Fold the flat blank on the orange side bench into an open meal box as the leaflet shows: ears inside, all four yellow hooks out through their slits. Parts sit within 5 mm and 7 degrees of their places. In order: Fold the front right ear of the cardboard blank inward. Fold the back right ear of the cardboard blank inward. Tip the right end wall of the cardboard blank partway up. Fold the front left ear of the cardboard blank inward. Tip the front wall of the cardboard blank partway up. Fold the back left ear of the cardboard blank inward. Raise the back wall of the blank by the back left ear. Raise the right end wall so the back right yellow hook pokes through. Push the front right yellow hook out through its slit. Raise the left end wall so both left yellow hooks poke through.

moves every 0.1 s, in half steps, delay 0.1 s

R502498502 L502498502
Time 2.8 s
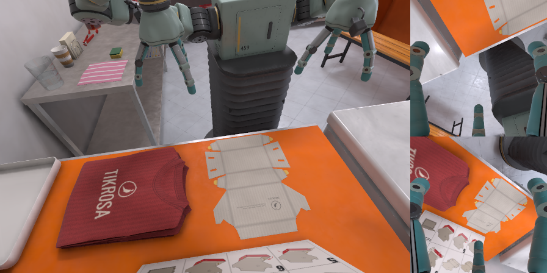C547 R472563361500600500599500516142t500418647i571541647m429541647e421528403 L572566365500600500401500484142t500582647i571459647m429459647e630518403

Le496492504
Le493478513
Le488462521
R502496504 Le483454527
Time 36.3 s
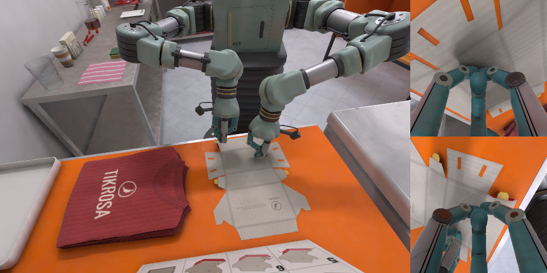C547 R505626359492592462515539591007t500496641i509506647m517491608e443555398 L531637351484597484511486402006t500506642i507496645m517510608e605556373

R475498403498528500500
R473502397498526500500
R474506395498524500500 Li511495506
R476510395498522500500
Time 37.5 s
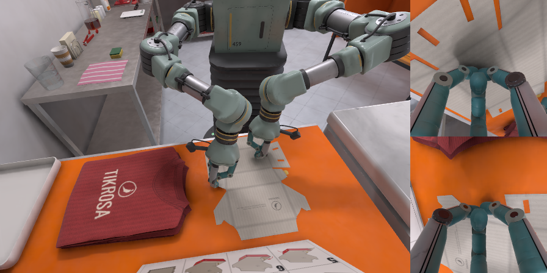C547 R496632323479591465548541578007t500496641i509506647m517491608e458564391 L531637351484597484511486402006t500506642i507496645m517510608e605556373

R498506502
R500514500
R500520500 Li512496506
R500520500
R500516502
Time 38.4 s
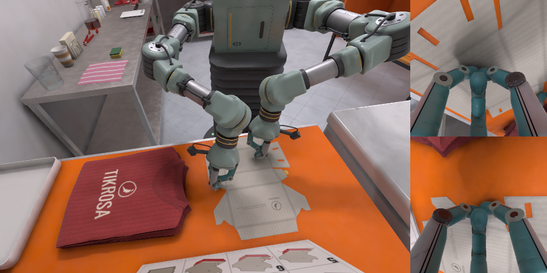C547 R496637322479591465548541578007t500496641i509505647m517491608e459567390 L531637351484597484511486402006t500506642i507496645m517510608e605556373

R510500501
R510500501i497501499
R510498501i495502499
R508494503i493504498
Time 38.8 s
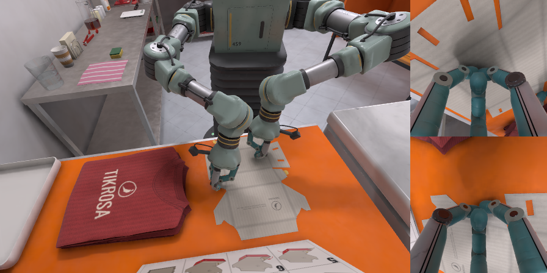C547 R497637322478591465548541578007t500495641i510503647m517491608e460567390 L531637351484597484511486402006t500506642i507496645m517510608e605556373

R506488503i494504499
R504484502500500496500i494505498
R504482502499500492500i493506498
R506482503499498488500i492507498
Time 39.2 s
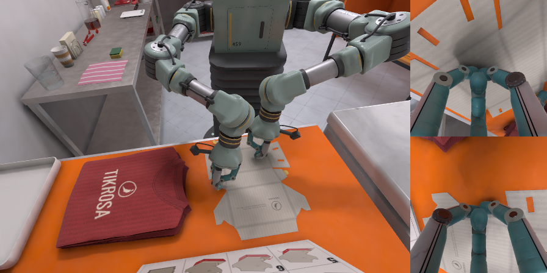C547 R498635322479591465548541578007t500495641i509504647m517491608e460566390 L531637351484597484511486402006t500506642i507496645m517510608e605556373

R508482503499498488500i492507498 Li510496506
R512482503499498488500i492507498
R514484501499498488500
R518486502499498488500i493507498 Li510495506
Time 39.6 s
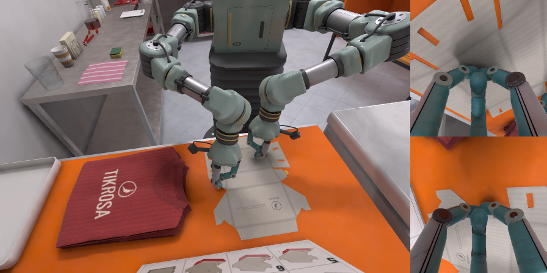C547 R499632322485592464550539578006t500496641i508505646m517491608e457565391 L531637351484597484511486402006t500506642i507496645m517510608e605556373

R518490502499498488500
R518494502499498488500i497505500
R516496499499498490500i502499501
R516498499i508493503
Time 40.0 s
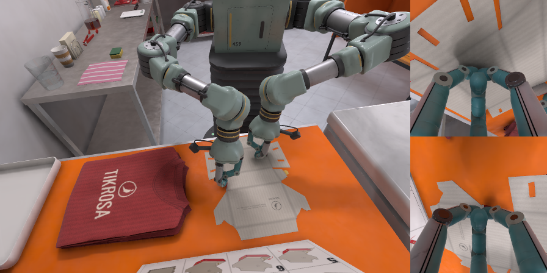C547 R502631322491593463551536578007t500496641i503511645m517491608e456566391 L531637351484597484511486402006t500506642i507496645m517510608e605556373

R516500499i512489502 Li511496506
R516502499i506494501
R516502499i499500499
R514504499i494505499 Li512496506
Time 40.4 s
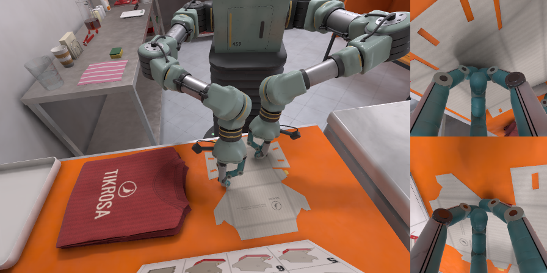C547 R505631322494593463552535578009t500496641i513501648m517491608e457567391 L531637351484597484511486402006t500506642i507496645m517510608e605556373

R512506499i491507498
R510506499i495504499
R508506501i499500499
R506504501i502497500
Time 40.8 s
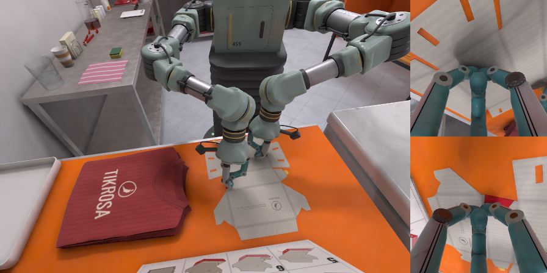C547 R507632322494593463552535578006t500496641i507508647m517491608e459567390 L531637351484597484511486402006t500506642i507496645m517510608e605556373

hold
R502492498500500502500
R502480498502500504500
R499466494501502506500
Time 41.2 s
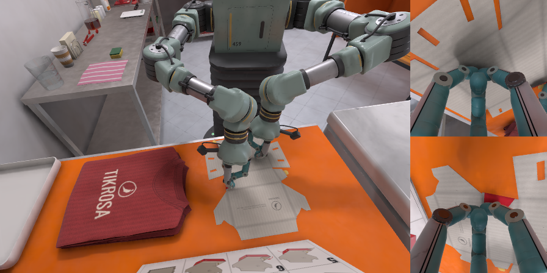C547 R508633322493593463552535578006t500496641i508506647m517491608e460568390 L531637351484597484511486402006t500506642i507496645m517510608e605556373

R492460495501502508500
R480468504505506509500
R468484519511508507500
R448498539517510508500
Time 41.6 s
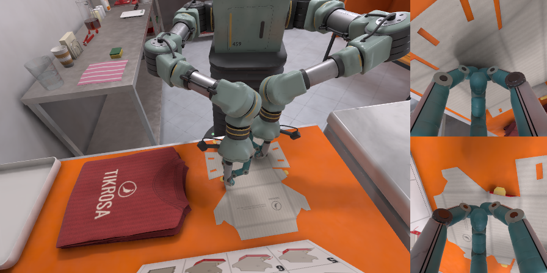C547 R506627321488593465551536578007t500496641i509506647m517491608e462562390 L531637351484597484511486402006t500506642i507496645m517510608e605556373

R431506554517512508500
R422516563517512508500
R422524563517512508500
R439530551517512508500
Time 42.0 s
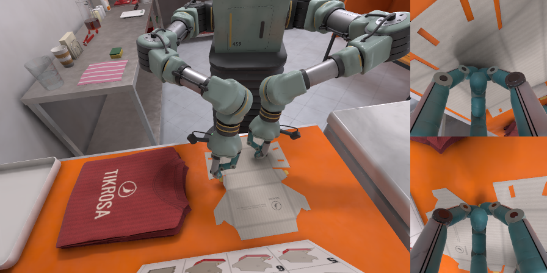C547 R495628330482595475555531578007t500496641i509506647m517491608e453561393 L531637351484597484511486402006t500506642i507496645m517510608e605556373

R459532532515510507500
R480526516 Li511496506
R491514507
hold
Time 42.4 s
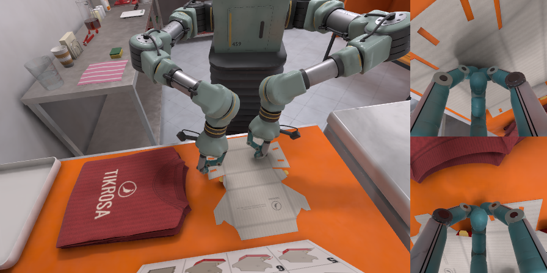C547 R488633336478596483558527577007t500496641i509506647m517491608e451562393 L531637351484597484511486402006t500506642i507496645m517510608e605556373

Li511496506
hold
hold
R500500500504488502500
R500502500506474505500 Li510496506
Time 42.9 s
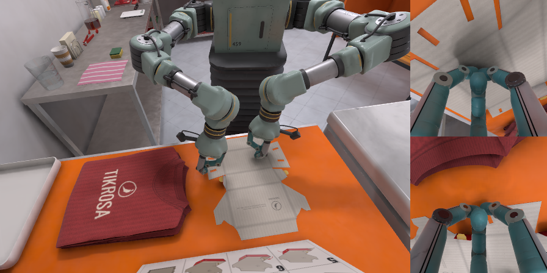C547 R488634336478596483558527577007t500496641i509506647m517491608e451562393 L531637351484597484511486402006t500506642i507496645m517510608e605556373

R500504500509464507500
R500504502509462507500
R502508500506472505500
R502514502
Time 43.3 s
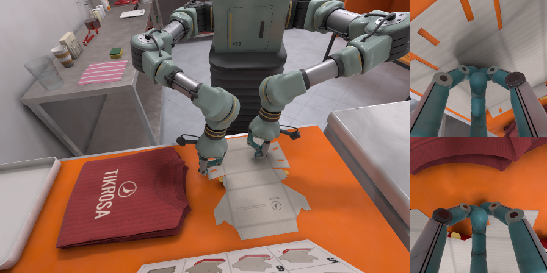C547 R488635336477596484539524589007t500496641i509506647m517491608e452561393 L531637351484597484511486402006t500506642i507496645m517510608e605556373

R502516502 Li511496506
R502514502
R504508500 Li511495506
R508504501
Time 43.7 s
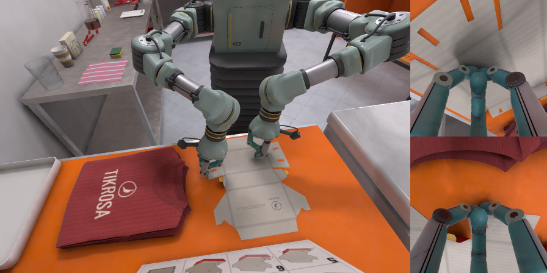C547 R488637336478596483537524590007t500496641i509506647m517491608e452563393 L531637351484597484511486402006t500506642i507496645m517510608e605556373

R512502501
R512502503i499499500
R510500503i498500500
R506498503i497501499
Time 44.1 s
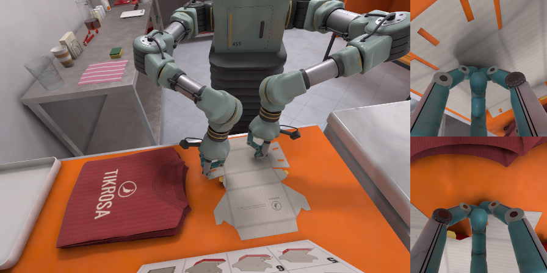C547 R490637336478596483537524589007t500495642i509504647m517491608e453563392 L531637351484597484511486402006t500506642i507496645m517510608e605556373

R504494500500500498500i496502499
R504488500500500496500i495503498
R504480502501500492500i494504498
R504476502501500490500i492504497 Li511496506
